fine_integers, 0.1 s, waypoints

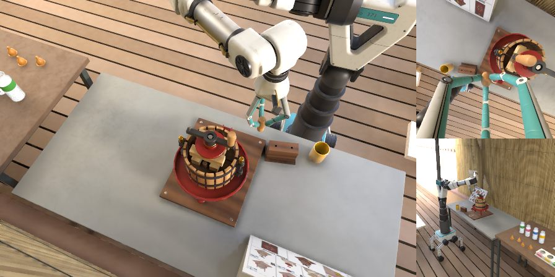R 406 -220 356, 0 0 -100, -17 -99 0, 20, tips 0 -15 199, 15 8 200, -14 8 199. Base. Camera 885 -205 1091, -45 -17 -88, -32 95 -2
40585,-21994,35632,-31277,2647,-51,1953,0,-1518,19901,1453,836,19963,-1424,844,19950,0,0,0

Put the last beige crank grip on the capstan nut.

47374,-38695,40632,-31444,904,-41,560,0,-739,19651,253,136,19463,-345,154,19536,-3,-7,-1
